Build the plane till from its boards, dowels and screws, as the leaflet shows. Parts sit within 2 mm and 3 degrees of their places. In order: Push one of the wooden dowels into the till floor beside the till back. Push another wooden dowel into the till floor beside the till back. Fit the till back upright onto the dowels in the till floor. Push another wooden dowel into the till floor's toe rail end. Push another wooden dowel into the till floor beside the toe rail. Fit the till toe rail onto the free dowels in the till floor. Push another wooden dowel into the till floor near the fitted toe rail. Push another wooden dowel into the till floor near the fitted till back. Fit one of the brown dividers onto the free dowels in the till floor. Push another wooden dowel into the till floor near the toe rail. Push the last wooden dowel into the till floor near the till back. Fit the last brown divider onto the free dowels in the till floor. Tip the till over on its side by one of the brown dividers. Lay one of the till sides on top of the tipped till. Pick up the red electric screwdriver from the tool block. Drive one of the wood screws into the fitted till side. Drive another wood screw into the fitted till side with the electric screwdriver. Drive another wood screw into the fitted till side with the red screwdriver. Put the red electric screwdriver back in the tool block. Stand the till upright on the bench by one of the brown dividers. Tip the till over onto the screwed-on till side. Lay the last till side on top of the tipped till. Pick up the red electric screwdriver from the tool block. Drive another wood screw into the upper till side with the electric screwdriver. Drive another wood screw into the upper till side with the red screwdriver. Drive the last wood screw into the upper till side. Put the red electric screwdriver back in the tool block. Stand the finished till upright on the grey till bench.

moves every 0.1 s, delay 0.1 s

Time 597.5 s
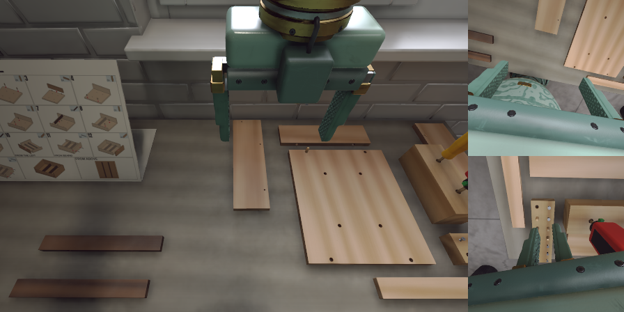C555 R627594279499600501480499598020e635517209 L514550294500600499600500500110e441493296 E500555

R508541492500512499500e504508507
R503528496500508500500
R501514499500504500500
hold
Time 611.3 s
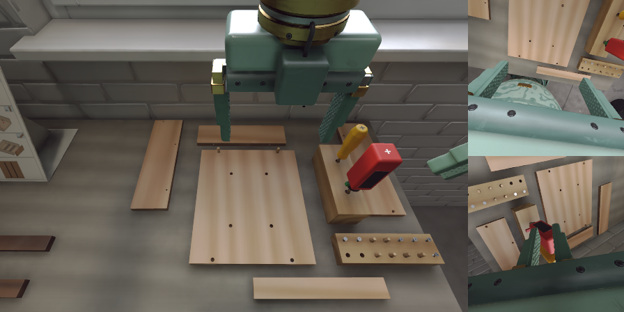C555 R575567292449586501414449499020e640540234 L514551295502600499600498495110e441494296 E500555

L508525512503524489500
L509527515504527488500
L508527516506527487478
L506528516507527487500e483556513
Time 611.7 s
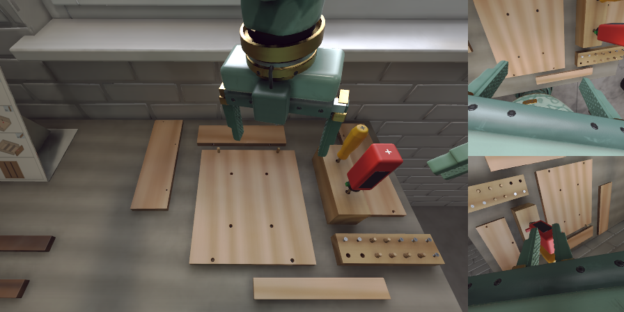C555 R575567292449586501414449500020e640540234 L518562300518598501591484461110e437509304 E500555

L505527517508527488500e483558509
L504527518510527488500
L503526519511526488500
L502526520512525487500
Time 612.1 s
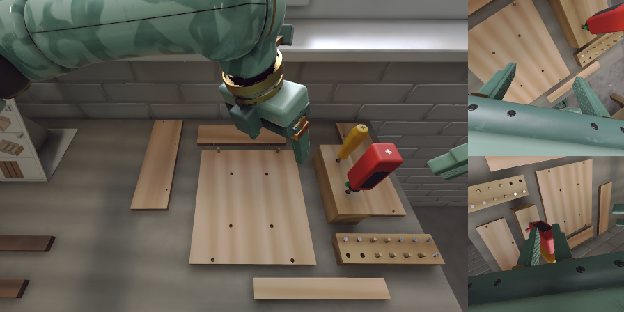C555 R575567292449586501414449500020e640540234 L520574308536593502565477427088e430533307 E500555

L500525521514524488500
L498525522515524488500
L497525523516524488500
L496526524517523489500
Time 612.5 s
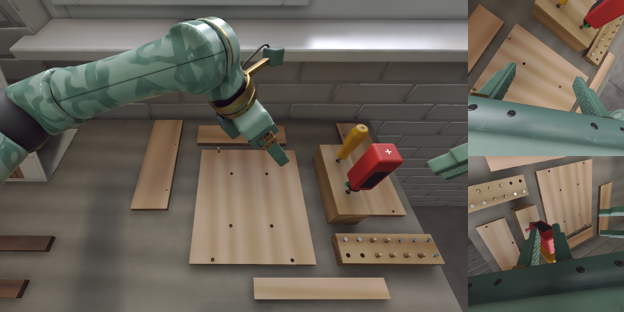C555 R575567292449586501414449500020e640540234 L519585318553585503531484406088e422555304 E500555

L494527527517521489500
L489530532514516491500e492536480
L485535538511511494500
L481538542507506497500
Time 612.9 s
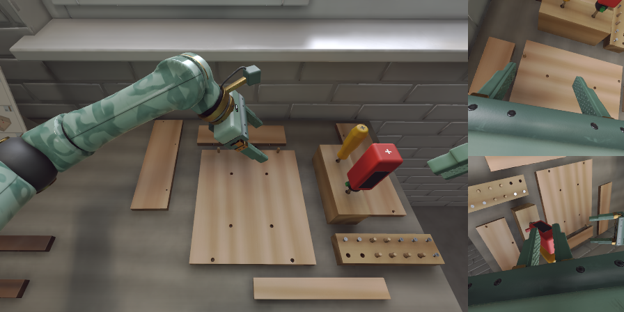C555 R575567292449586501414449500020e640540234 L516597330566575504503503400088e418572296 E500555

L478539545
L478535542
L479530538501500500500
L483521529
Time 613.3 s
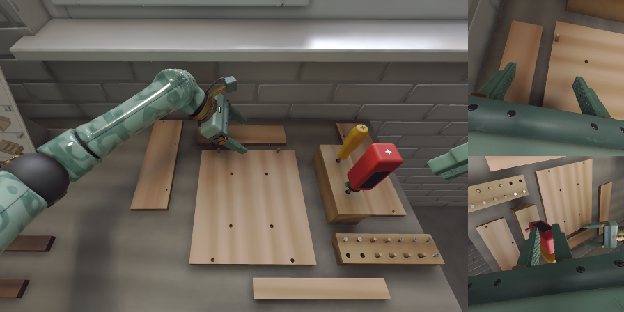C555 R575567292449586501414449500020e640540234 L507613348567574504499506400088e419578293 E500555

L489513519
L495505510
hold
hold
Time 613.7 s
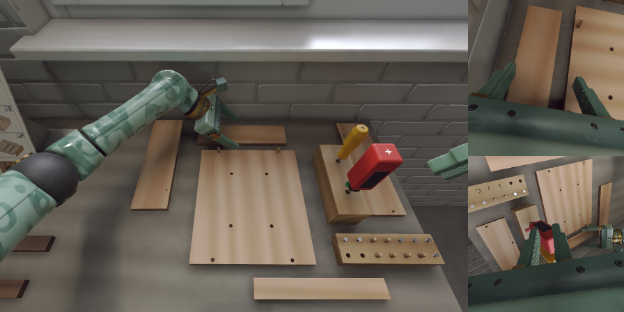C555 R575567292449586501414449500020e640540234 L503619355568573504499507400088e423578293 E500555

hold
hold
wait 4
L499501503
L499505507499500500500
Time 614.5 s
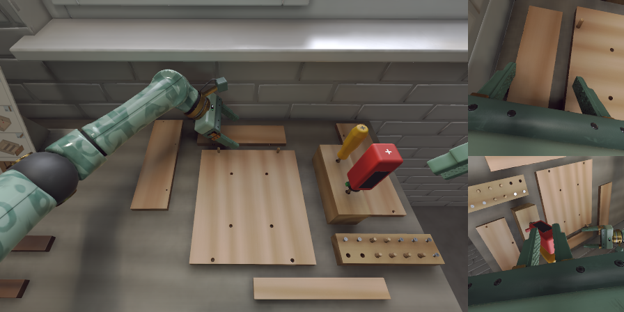C555 R575567292449586501414449500020e640540234 L503618355568573505499507400088e423578294 E500555

L499510511
L499513513499499500500
L499514510499499500500
L500514505
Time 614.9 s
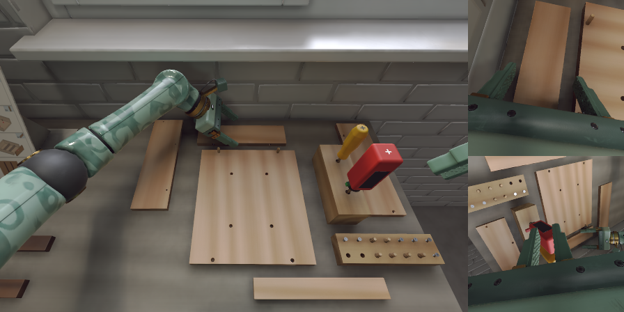C555 R575567292449586501414449500020e640540234 L502622359568573504500506400088e427578295 E500555

L500511501
L500507500
L499503500
hold
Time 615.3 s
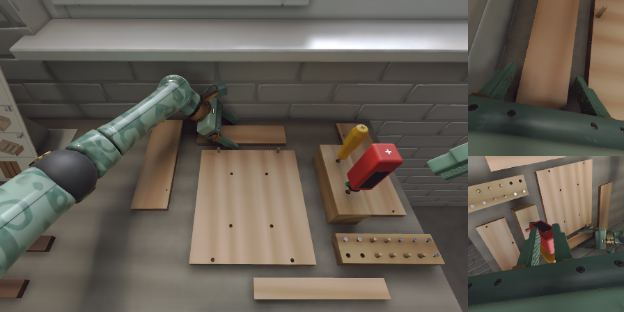C555 R575567292449586501414449500020e640540234 L503627360568573504500505400088e431579295 E500555

hold
hold
L500499499500500500460
L500499499500500500460
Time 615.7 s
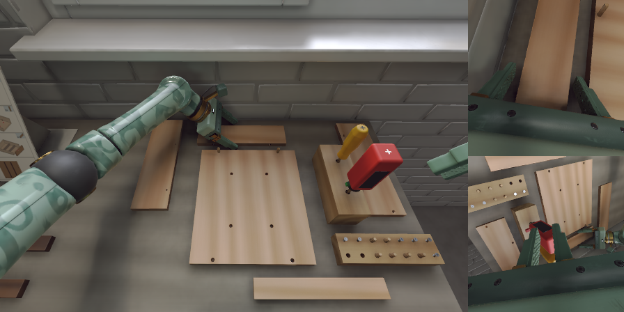C555 R575567292449586501414449500020e640540234 L502627360568573504500505400087e431579295 E500555

L500500500500500500460
L500500500500500500490
L500500500500500500490
L500500500500500500490
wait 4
L500496500
L500491499500500501500
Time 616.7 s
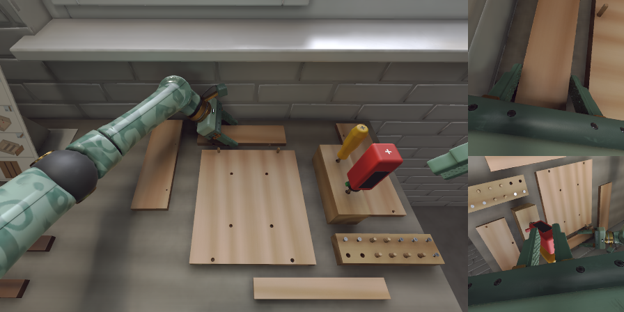C555 R575567292449586501414449500020e640540234 L503627360568573504500505400072e431579295 E500555

L500484494
L499480487
L495479482501501499500
L490479481503502499500
